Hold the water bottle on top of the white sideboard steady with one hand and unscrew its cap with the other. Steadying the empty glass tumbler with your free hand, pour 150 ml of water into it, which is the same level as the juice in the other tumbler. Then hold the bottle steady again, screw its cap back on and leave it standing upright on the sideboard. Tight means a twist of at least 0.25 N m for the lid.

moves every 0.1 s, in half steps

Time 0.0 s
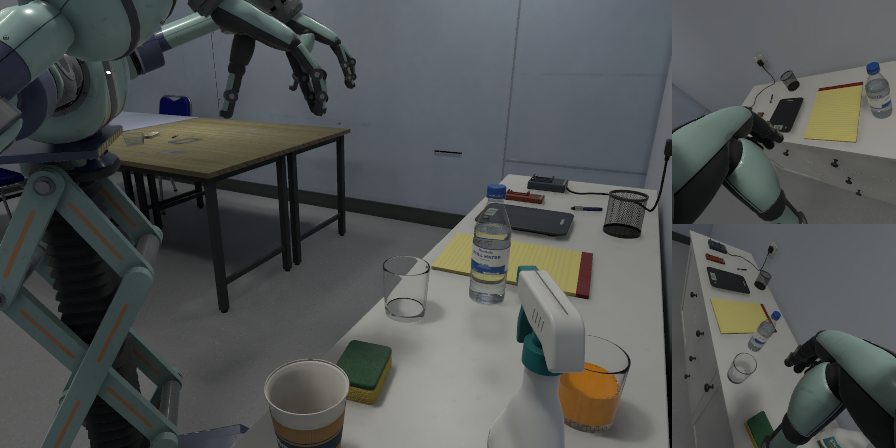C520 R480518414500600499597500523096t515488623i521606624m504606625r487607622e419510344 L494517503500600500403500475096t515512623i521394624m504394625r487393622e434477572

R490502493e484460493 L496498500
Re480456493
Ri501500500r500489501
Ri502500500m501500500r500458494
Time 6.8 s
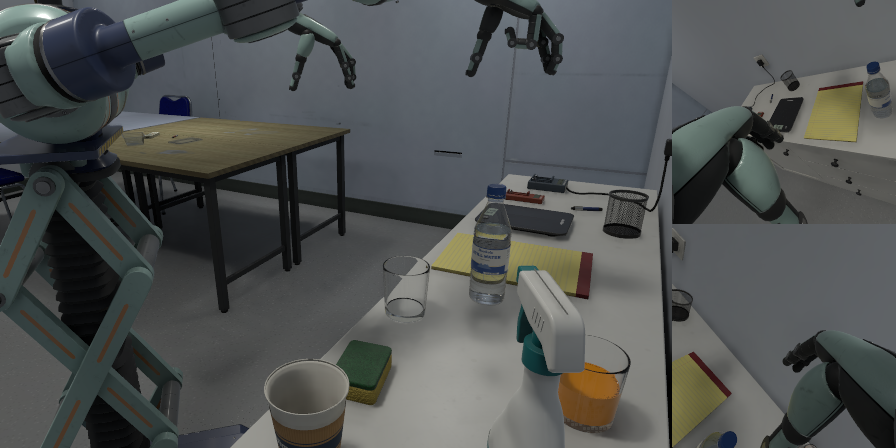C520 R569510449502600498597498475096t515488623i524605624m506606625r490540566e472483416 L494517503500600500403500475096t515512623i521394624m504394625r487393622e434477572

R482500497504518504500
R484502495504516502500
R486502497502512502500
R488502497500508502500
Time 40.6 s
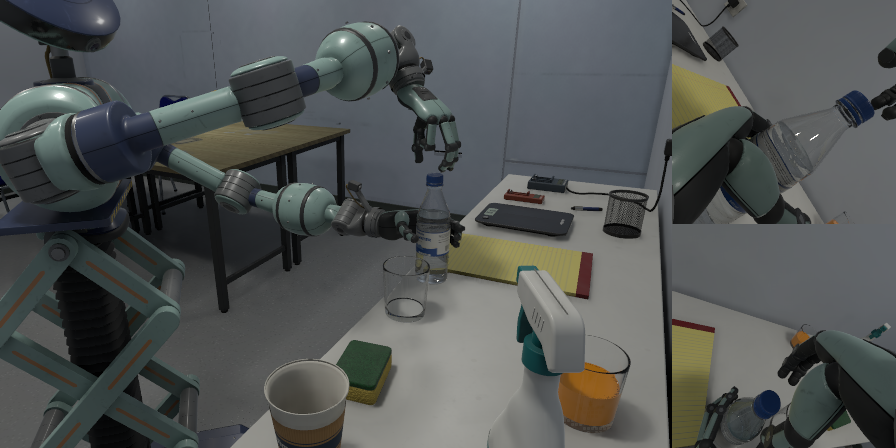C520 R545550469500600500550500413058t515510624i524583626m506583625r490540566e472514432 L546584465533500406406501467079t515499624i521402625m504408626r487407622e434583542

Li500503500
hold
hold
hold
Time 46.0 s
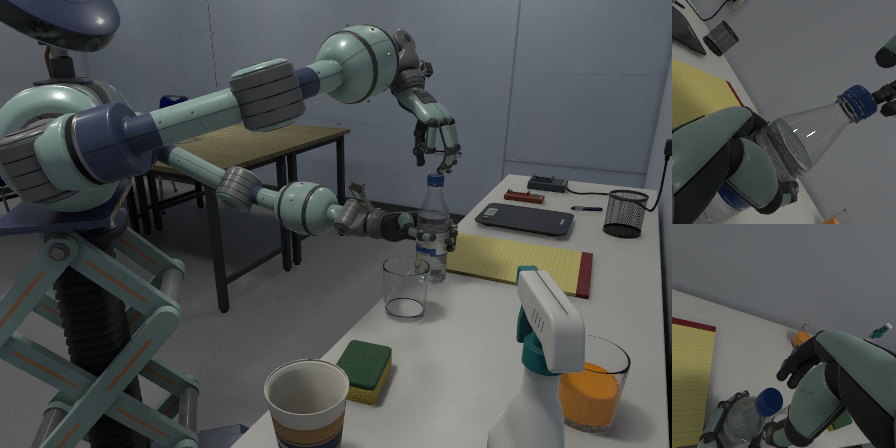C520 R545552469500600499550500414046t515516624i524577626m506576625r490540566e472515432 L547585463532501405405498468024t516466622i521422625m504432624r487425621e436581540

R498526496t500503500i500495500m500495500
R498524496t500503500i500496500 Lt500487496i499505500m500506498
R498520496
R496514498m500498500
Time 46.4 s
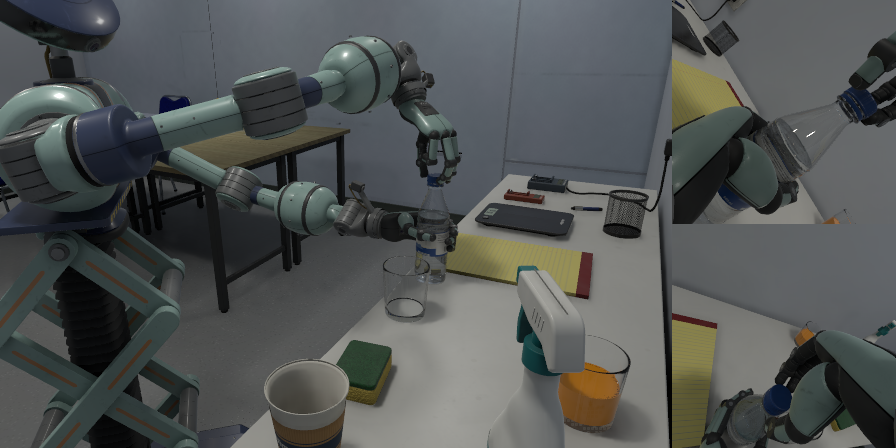C520 R546557469500600499550500414036t515520624i524572626m506572625r490540566e473517431 L547584463532501405405498468024t516466622i521421625m504432624r487426621e436581540

R496506498t500509499i499495499m500495499r500500498
Rt499500500i500500499m500499500r500500501
R494500498t499500500i500501500m500501500r500500501
Rt500499500i500501500m500499500r500500501
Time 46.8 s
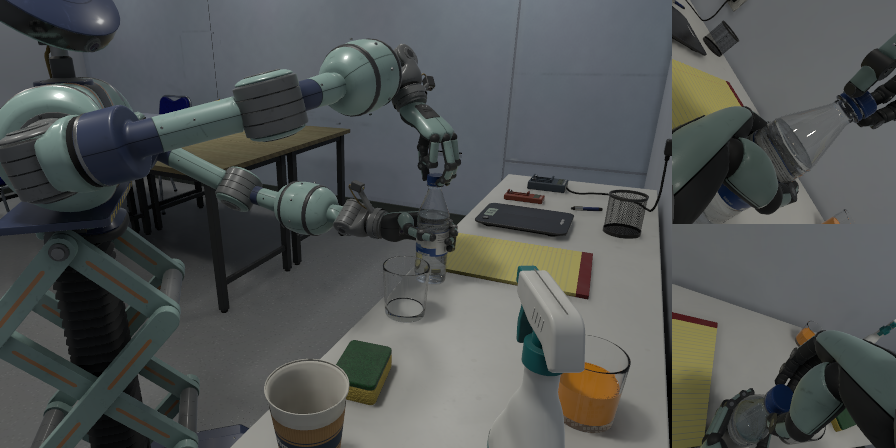C520 R546558468500600499550500414032t515523624i524570625m506570625r490540566e473518431 L547584463532501405405498468024t516466622i520421625m504432624r487426621e436581540

Rt500504500i500501500m500495500
Ri500501500m500495500
Rt500504500m500501500 Lt499487496i500505500
Rt500499500m500499499
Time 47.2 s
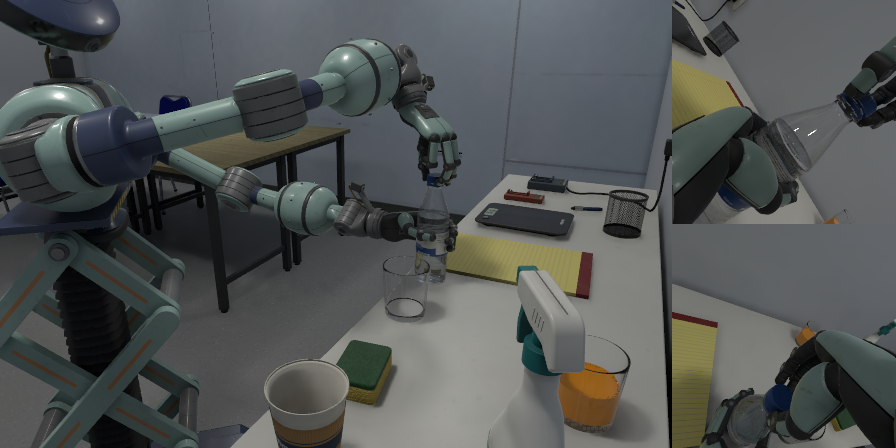C520 R546558468500600499550500414029t515526624i524572625m506567626r490540566e473518431 L547585463532500405405498468024t516466622i520421625m504432624r487426621e436581540

Rt501511497i500495499m500493497r500500499
Rt502519494i499491498m499489496r500500497
Rt502518495
Rt502518494i499492498m499489496r500500497
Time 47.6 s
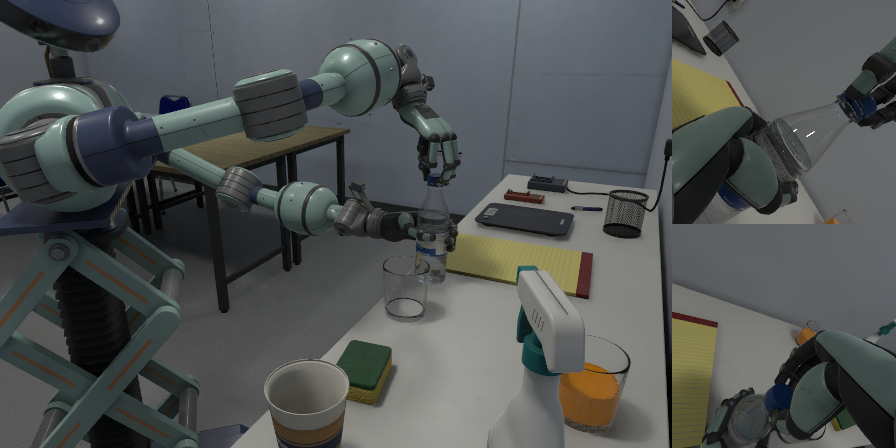C520 R546558468500600499550500414024t515529623i524569625m506567625r490540564e473518431 L547584463532500405405498468024t516466622i521421625m504432624r487426621e436581540

Rt502522493i499490498m500486495r500500497
Rt503525491i499488497m500485494
Rt503529488i498486496m500483493r500500497
Rt503526490i498489497m500485494r500501497 Lt498488497m501506498
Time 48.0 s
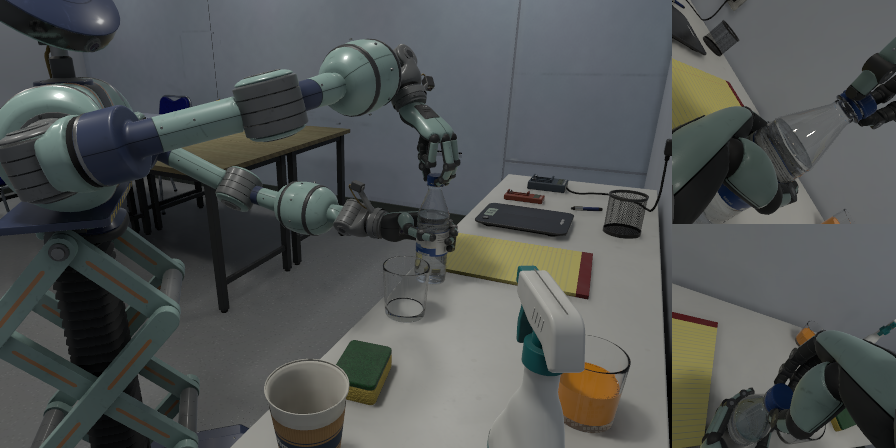C520 R546558468500600499550500414023t515529623i524568625m506566625r490540560e473518431 L547584463532500405405498468024t516466622i521421625m504432624r487426621e436581540

hold
Rr500501497
Rt502519494i499492498m499489496r500500499
Rt501507499i500497500m500496499
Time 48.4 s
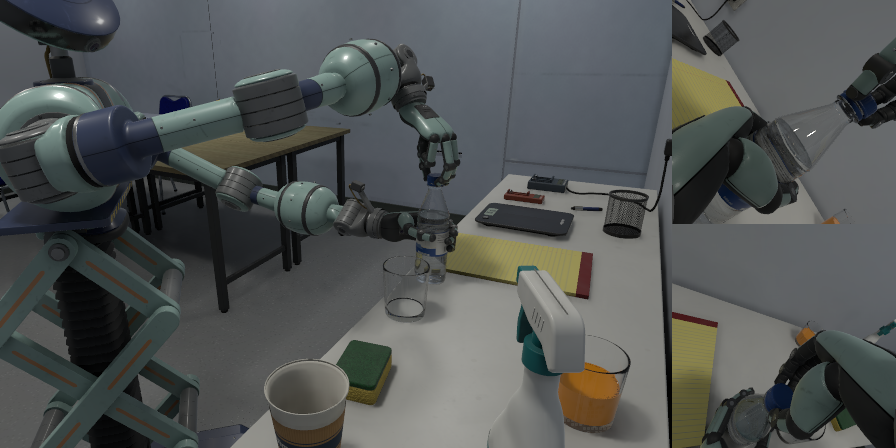C520 R546558468500600499550500414023t515529624i523568625m507566625r490541557e473518431 L547585463532501405405498468025t516467622i521421625m505432623r487426621e436581540

Rt500499500i500501500m500501500r500500502
hold
Ri500501500m500501500r500500501
Rt500500499i500501500m500501500
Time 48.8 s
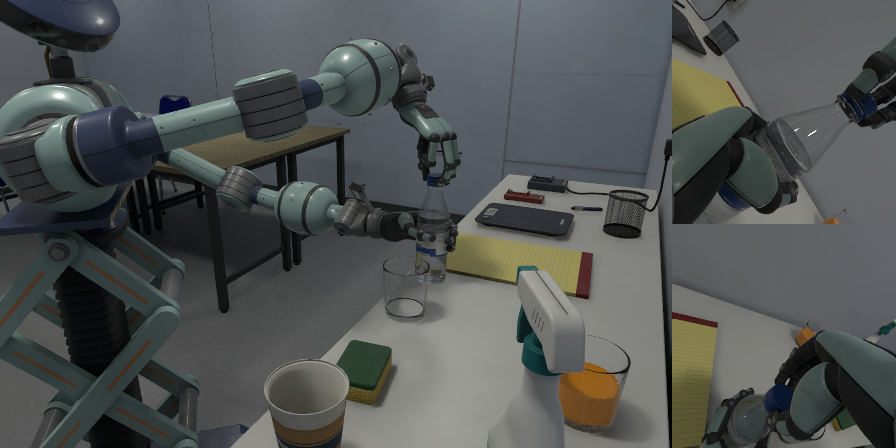C520 R546558468500600499550500414027t515527624i524570625m506568625r490541559e473518431 L547585463532501405405498468025t516467622i521421625m505432623r487426621e436581540

Rt500498500i500503500m500502500
Rt500498500m500502500
Ri500501500
R498500500t500497500m500501500r500499502
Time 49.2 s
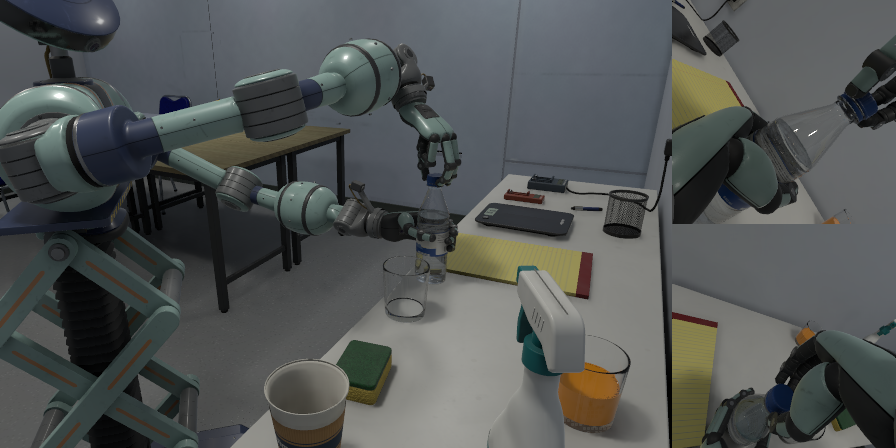C520 R546558468500600499550500414031t515525624i524573625m506570625r490541559e473518431 L547584463532501405405498468025t515467622i521421625m505432623r487426621e436581540

R500500500t500500501m500498500r500499507
Rt500503501i500497501m500495500
R496500498r500500505
Rt500505500i500496500m500500499
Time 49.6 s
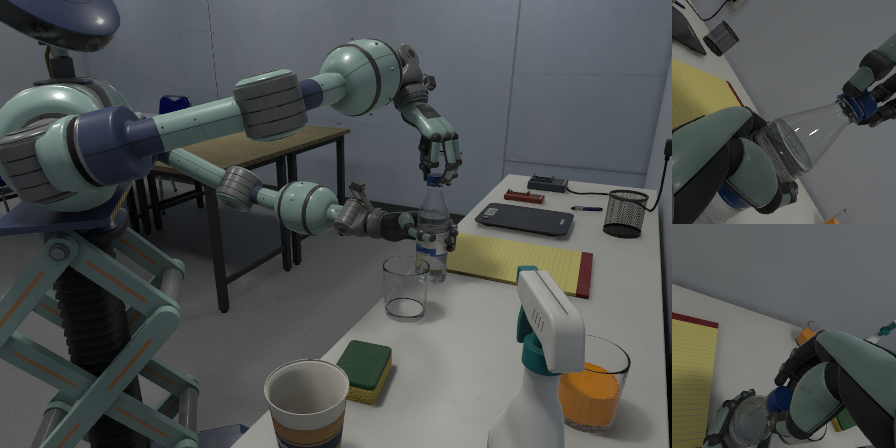C520 R546558469500600499550500414029t515525625i524570626m506568626r490540565e473518432 L547584463532501405405498468025t515467622i521421625m505432623r487426621e436581540

Rt500500499i500494500m500501500
Ri500494500
Ri500495500 Lt499487496i500505500m500507497
Rt502517496i499494498m500493498r500500499
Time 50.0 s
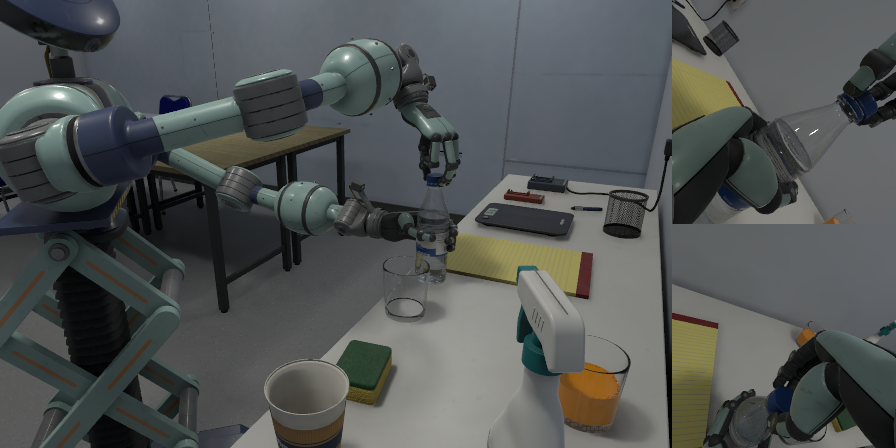C520 R546558469500600499550500414028t514525624i524565626m506569626r490540566e473518432 L547584463532501405405498468025t515467622i521421625m505433623r487426621e436581540

Rt503530491i498489496m499487495r500500497
Rt502522494i498493497m500491497
Rt503523493i498489497m500490496r500500497
Rt503526491i498487496m500487495r500500497
